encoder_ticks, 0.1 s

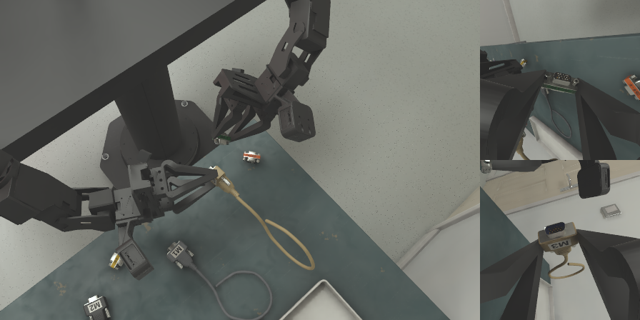R joints 27 30 116 139 63 -68, 486 -125 937, 47 88 -1, 2 0 100, 33. L joints 45 43 65 44 49 -2, 428 -49 897, -5 -70 -72, 39 65 -66, 30. Camera 654 -240 1501, -27 28 -92, 65 76 4
2350,2394,3366,3628,2762,1275,33,2558,2543,2784,2554,2609,2020,30

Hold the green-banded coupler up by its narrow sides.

2423,2426,3312,3715,2720,1242,29,2518,2524,2872,2805,2616,1853,26
